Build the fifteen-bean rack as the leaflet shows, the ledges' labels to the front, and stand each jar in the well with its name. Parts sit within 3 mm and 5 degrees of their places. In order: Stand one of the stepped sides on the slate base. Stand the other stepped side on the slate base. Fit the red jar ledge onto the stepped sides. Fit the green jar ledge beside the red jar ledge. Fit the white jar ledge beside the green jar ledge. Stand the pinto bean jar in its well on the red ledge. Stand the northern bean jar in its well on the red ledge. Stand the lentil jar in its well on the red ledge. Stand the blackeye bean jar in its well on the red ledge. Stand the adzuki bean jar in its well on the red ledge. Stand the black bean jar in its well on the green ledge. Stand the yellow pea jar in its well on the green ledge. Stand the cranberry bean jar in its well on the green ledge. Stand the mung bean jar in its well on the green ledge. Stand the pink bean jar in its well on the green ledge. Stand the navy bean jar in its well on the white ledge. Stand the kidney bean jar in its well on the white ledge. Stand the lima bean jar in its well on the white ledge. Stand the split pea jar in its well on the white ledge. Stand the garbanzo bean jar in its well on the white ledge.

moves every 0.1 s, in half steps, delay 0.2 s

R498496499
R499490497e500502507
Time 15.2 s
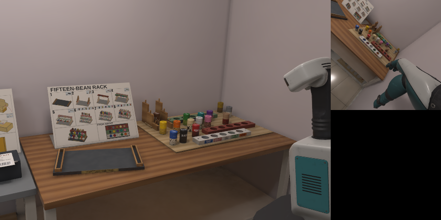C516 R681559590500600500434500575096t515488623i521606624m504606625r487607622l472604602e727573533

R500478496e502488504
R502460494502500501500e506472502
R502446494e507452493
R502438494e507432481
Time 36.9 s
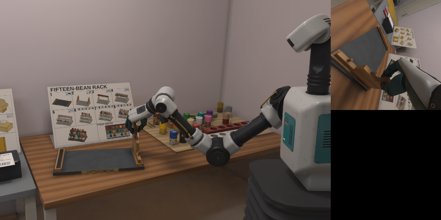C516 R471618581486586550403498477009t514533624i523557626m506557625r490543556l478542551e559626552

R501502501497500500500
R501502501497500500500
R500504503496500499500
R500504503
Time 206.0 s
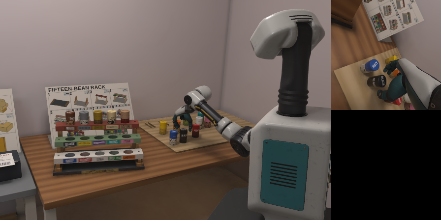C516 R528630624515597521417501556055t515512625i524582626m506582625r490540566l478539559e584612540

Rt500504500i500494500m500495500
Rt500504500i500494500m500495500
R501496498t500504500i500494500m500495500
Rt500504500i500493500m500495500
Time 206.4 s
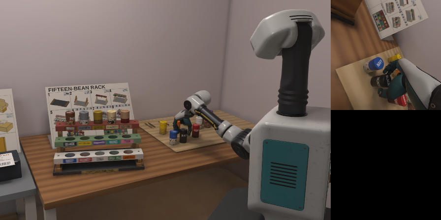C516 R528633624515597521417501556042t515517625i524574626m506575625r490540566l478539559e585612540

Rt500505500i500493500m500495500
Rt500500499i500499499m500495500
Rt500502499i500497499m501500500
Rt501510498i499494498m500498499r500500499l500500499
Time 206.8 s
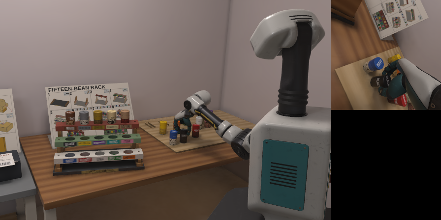C516 R528633624515597521417501556034t515520625i524568626m506570625r490540566l478539559e584612540

Rt501517497i499491498m500496498r500500497l501500497
Rt501520496i498490498m500493497
Rr500500497l501501497
Rt502518496r500500497l501501497
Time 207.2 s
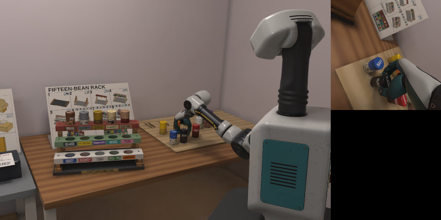C516 R528634624515597521417501556032t515521624i524568625m506569625r490540564l479539558e584612540

R501494496i499489497
Rr500500497l500500498
R499494496
Ri498490497m499493498r500501497l500500498
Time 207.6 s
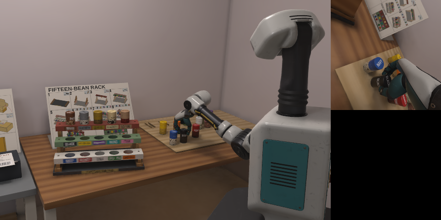C516 R528633624515597521417501556032t515521624i524567626m507569625r491540561l479540554e585612540

hold
hold
R501476498r499501499l500501499
R501454496
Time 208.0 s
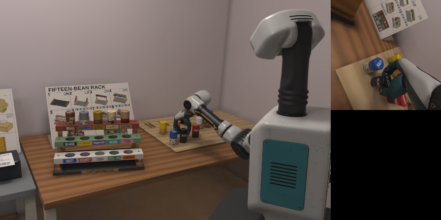C516 R528633624515597521417501556032t515521624i524567625m506569625r491541558l479540552e584612540

R496426491502500501500
R488408484r500501499l500501499
R479396478
R475394472500498500500
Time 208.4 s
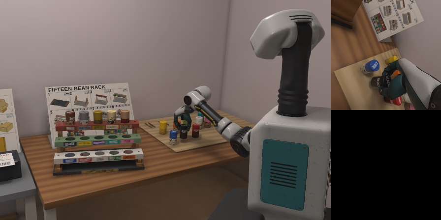C516 R527624623515596522417500556032t515521624i524567625m506569625r490542557l479541552e582608542

R471396469
R471394469500498500500
R470394467500498500500
R472394467500498500500
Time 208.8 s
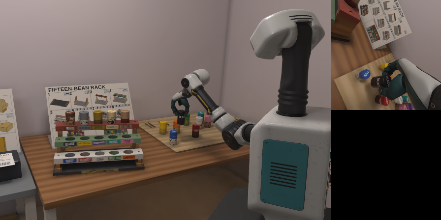C516 R522603618514596522416500555032t515521624i524567625m506569625r490542556l478542551e570601542

R472396467500496500500
R473402470
R478418475
R484440481
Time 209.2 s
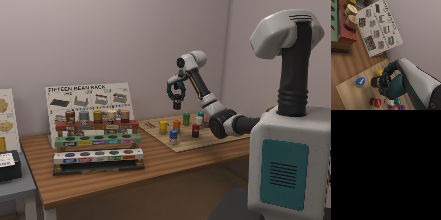C516 R515582612513597522415500553032t515521624i524567625m506569625r490542556l478542551e557588541

R493468490
R497486495
hold
R501496496
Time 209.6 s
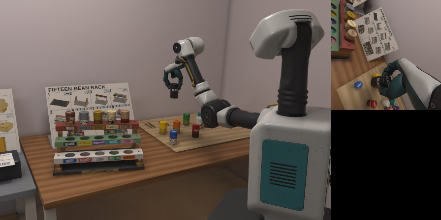C516 R513572609514597522415500553032t515521624i524567625m506569625r490542556l478542551e552582540

hold
B501500503
B504500513
B509501528
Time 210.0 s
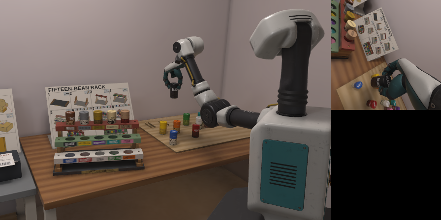C516 R512572609513597522415500553032t515521624i524567625m506569625r490542556l478542551e552582540

B513501542
B517501552
B520502562
B522502568
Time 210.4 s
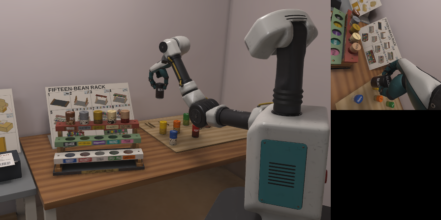C516 R486573602511597524409500542032t515521624i524567625m506569625r490542556l478542551e533582538

B523502573
B523502573
B522502569
B520502563
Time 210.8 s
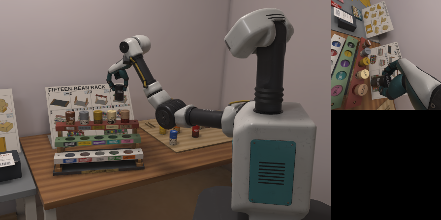C516 R441573582506597525402500522032t515521624i524567625m506569625r490542556l478542551e502582529

B517502554
B514501542
B510501530
B505501516
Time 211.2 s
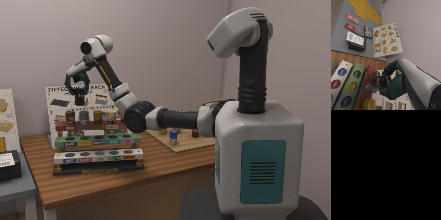C516 R410572559501596526400500506032t515521624i524567625m506569625r490542556l478542551e479582518

hold
hold
hold
hold
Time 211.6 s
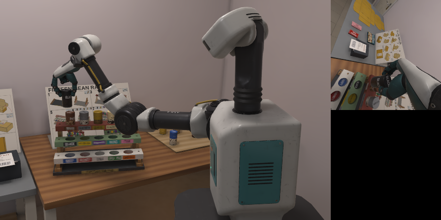C516 R406572555500596526400500503032t515521624i524567625m506569625r490542556l478542551e475582515

hold
hold
hold
hold
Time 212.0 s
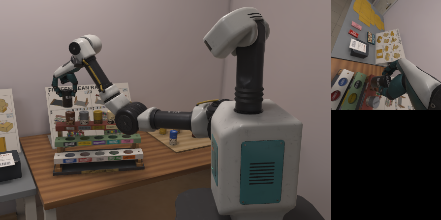C516 R406573555501597526400500503032t515521624i524567625m506569625r490542556l478542551e475582515

hold
hold
R503500497
R503516497
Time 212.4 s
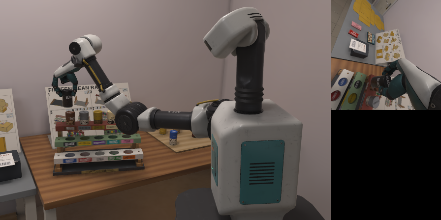C516 R406573555500597526400500503032t515521624i524567625m506569625r490542556l478542551e475582515

R503536500
R504566501499500499500
R504586504
R504598504497500497500
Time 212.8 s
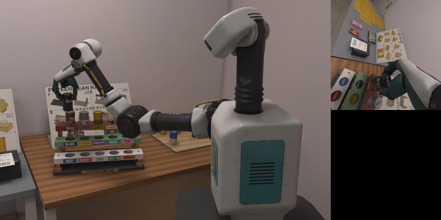C516 R406580555501597526400500503032t515521624i524567625m506569625r490542556l478542551e478589517

R504592501
R504578499
R503556497
R503536497
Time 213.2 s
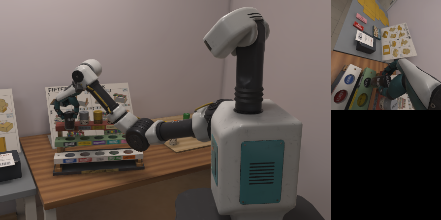C516 R406600556502597525400502503032t515521624i524567625m506569625r490542556l478542551e486602521

R501522499
R501510499
hold
hold
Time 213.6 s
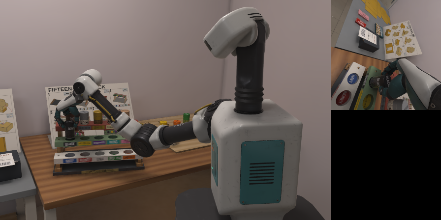C516 R406606556502597525400501503032t515521624i524567625m506569625r490542556l478542551e488605521

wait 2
R504498499500502500500
R504502499
R503504497
R503504497
R503504497
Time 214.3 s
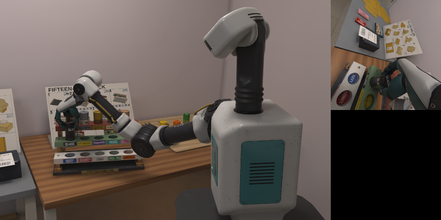C516 R407607556502597524400502504032t515521624i524567625m506569625r490542556l478542551e489606521

R501506499
R501506499
R503506497
R503504497
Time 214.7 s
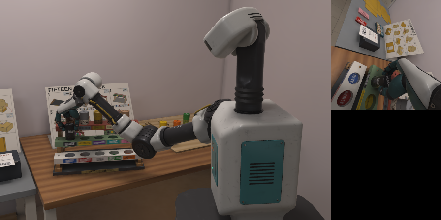C516 R406609556502597525400502504032t515521624i524567625m506569625r490542556l478542551e489607521

R503504497
R503504497
R503504497
hold
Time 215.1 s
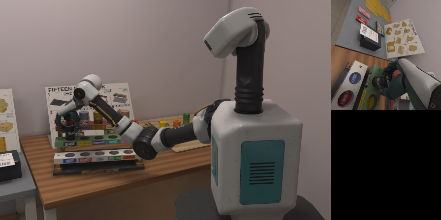C516 R407611556502597525400502504032t515521624i524567625m506569625r490542556l478542551e490608522

hold
Rt501509498i499495499m500496499
Rt500499500i500499500m500499500
Rt500498500i500502500m500502500
Rt500496500i500504500m500505500
Rt500496500i500509500m500507500r500499502l500499501
Rr500497503l501497503
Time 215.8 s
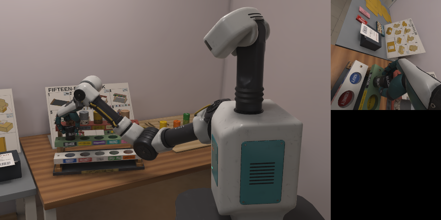C516 R407612556502597525400501504036t515519624i524569626m506570625r490542556l478542551e491608522

Rt501500500r500499506l500498505
Rt500501500i500501500m501501500r500499504
R501484499t500502500r500500503l500500502
R501466499t500501500r500500502l501500502
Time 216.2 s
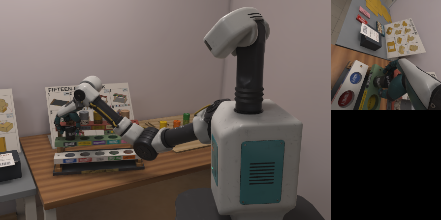C516 R407612556502597525400502504046t515516624i524577626m506576625r490540561l478539555e491609522

R501438499r500500502
R501410499r500500502
R507400513501496501500t500494500i500506500m500506500r500500502l500500502
R515406538506492500500r500500502
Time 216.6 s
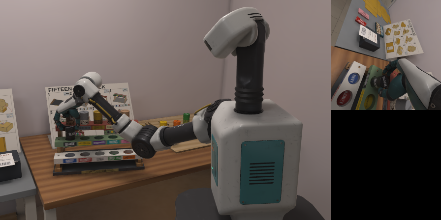C516 R406604556502597525400502504044t515517624i524576626m507576625r490540563l479539557e486602521

R523432570510488502500l500500502
R527462591514484503500
R531484604517480503500
R532490605517480503500
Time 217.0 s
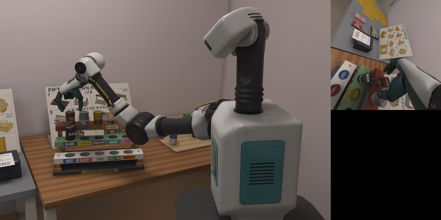C516 R409588567500596529400501497055t515512624i524582626m507582625r490540566l479539559e485591527

R532490605517480503500
R531490601517480503500
R528492590514482503500
R523492570511486503500
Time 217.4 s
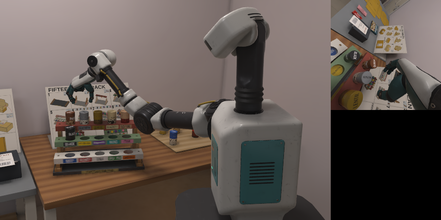C516 R414587589493592539401500483056t515511624i524582626m507582625r490540566l479539560e491584536

R516494543508492503500
hold
R504496501
hold
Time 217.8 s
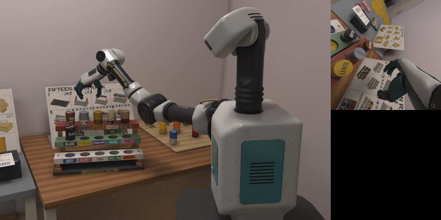C516 R418586603488589545403500474056t515511624i524582626m507582625r490540566l479539560e493579539

hold
B500500499
B496497490
B488491475
B480485458
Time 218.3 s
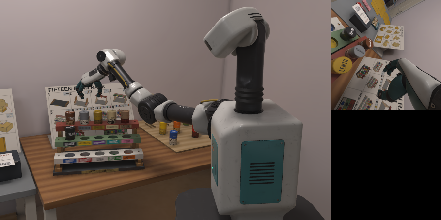C516 R418586603488589545403500475056t515511624i524582626m507582625r490540566l479539560e495579540

B474481445
B470479437
B469479437
B472480442
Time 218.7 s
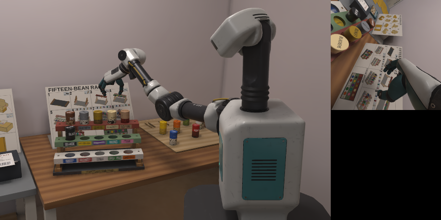C516 R454586629495589546401500489056t515511624i524582626m507582625r490540566l479539560e524579556

B477484451
B484489465
B492494483
hold
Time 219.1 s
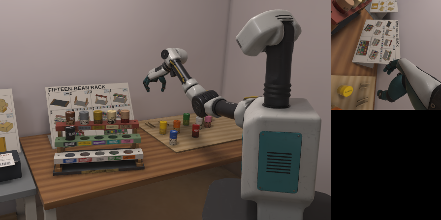C516 R499586650502589546400500505056t515511624i524582626m507582625r490540566l479539560e552580566

R493500496
hold
hold
hold
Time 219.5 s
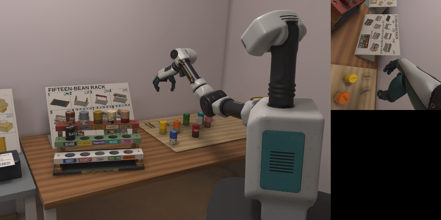C516 R502586651503589546400500506056t515511624i524582626m507582625r490540566l479539560e553579567

hold
hold
hold
R500520496
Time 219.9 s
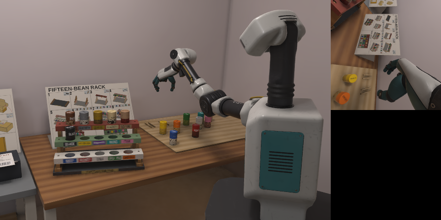C516 R503586652503589546400500507056t515511624i524582626m507582625r490540566l479539560e553579567

R503548495
R505582496
R502602496
R500612496
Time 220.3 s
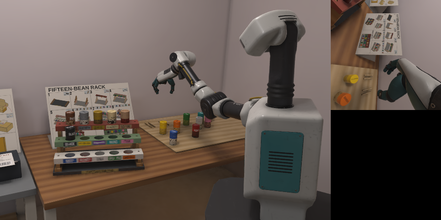C516 R502593651503588546400500507056t515511624i524582626m507582625r490540566l479539560e558587567

R501608494502500501500
R501588494
R503564495
R502532496
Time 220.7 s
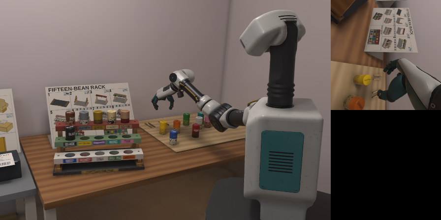C516 R502616651503588547400500507056t515511624i524582626m507582625r490540566l479539560e567598566

R502510496
hold
hold
hold
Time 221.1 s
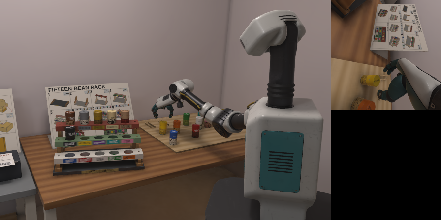C516 R502622651503588547400500507056t515511624i524582626m507582625r490540566l479539560e568600566

R502510496
R502526496
R504540497
R504542497t500506500i500495500m500495500
R502534496
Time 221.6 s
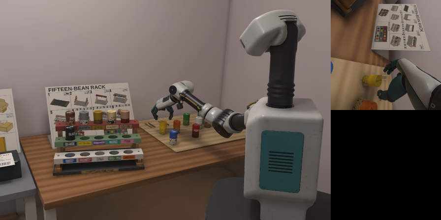C516 R502626651503588547400500507056t515511624i524582626m507582625r490540566l479539560e569601565

R501520494t500506500i500495500m500495500
R503506495t500504500i500494500m500495500
Rt500504500i500494500m500496500
R502496496i500494500m500496500
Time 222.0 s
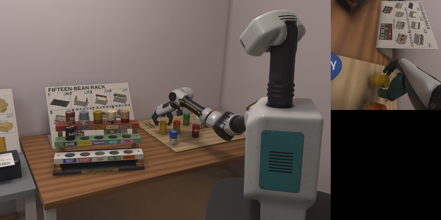C516 R502633651503588547400500507045t515517624i524577626m507577625r490540566l479539560e570603564

Rt500504500i500494500m500496500
Rt500504500i500494500m500496500
Rt500499500i500499500m500496500
Rt500501500i499498499m499500500
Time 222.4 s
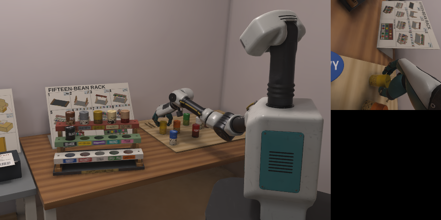C516 R502633651503588547400500507035t515520625i524569626m507571625r490540566l479539560e570604564

Rt501508499i499495499m500498500l500500499
Rt501516497i499492498m500496498r500500497l500500497
Rt502519496i499490498m500492498l501500497
Rr500500497
R502484496i499489498m500492498r500500497l501501498
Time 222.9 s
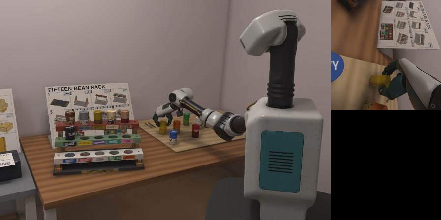C516 R502634651503588547400500507033t515522624i524569626m506570625r490540563l479539557e570604564

R502464496t501518496l501501498
R502432496r500500497l500500498
R502402496i498490497r500500497l500500498
R502384496
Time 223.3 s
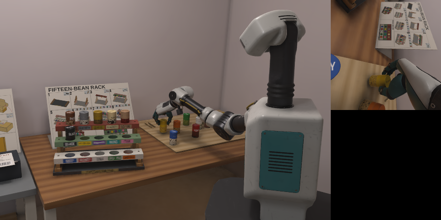C516 R502627651503588547400500507032t515522624i525568626m507570625r490540561l479540555e569602565

R502378496r500501498l500501498
R502376496
R502376496
R498378490501498498500t502518496r499501498l500501499
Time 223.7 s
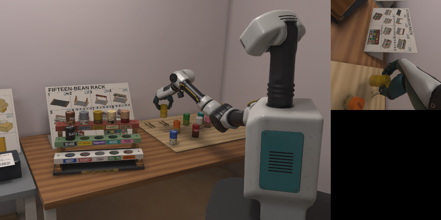C516 R502604651503588547400500507032t515522624i524568626m507569625r491541558l479541552e563592567

R490382481501494498500
R473406461500488500500
R448444435500480500500r500502499
R433478416500474500500
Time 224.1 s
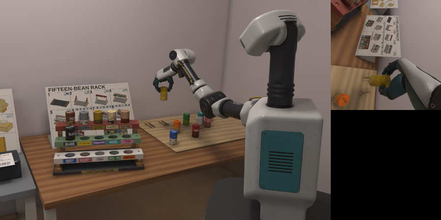C516 R499582648501588547400500502032t515522624i524568626m507569625r490541556l478542551e551578566

R425492409500470500500
R425496409500470500500
R424496408500470500500
R425496407500470500500
